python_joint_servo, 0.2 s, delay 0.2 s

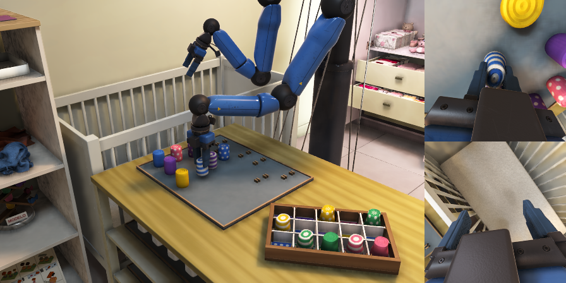R joints 29 -1 143 0 -111 -18, 405 -395 1026, 46 -25 -85, -23 -96 16, 94. L joints -9 25 74 0 -99 36, 581 133 827, 0 0 -100, 44 -90 0, 30. Torso joints 687. Base. Camera 1108 1369 1555, -38 -82 -43, -90 43 -3
right.servo_j([0.504, -0.015, 2.500, 0.001, -1.937, -0.309])
right.gripper.move(0.094)
left.servo_j([-0.164, 0.439, 1.287, -0.001, -1.721, 0.622])
left.gripper.move(0.030)
torso.move(0.687)
base.move(0.000, 0.000, 0.000)

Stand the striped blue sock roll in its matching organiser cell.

right.servo_j([0.503, -0.016, 2.502, 0.000, -1.938, -0.308])
left.servo_j([-0.082, 0.388, 1.549, 0.000, -1.933, 0.540])
